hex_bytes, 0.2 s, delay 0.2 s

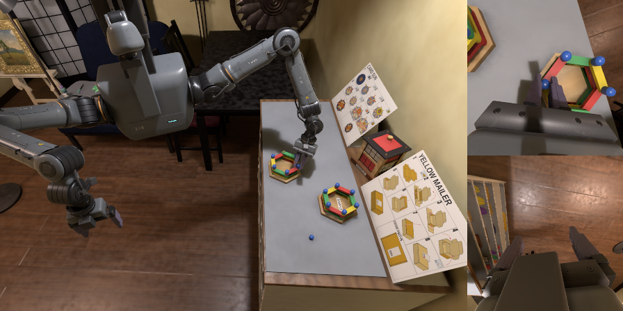R -449 733 360, 0 100 0, -96 0 -28, 94. L 269 929 751, -23 91 -34, -83 0 55, 18. Base. Camera 1011, -3 75 66, 100 4 0

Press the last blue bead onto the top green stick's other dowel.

8008008008008008000008157FF7D2800800800A33800800800
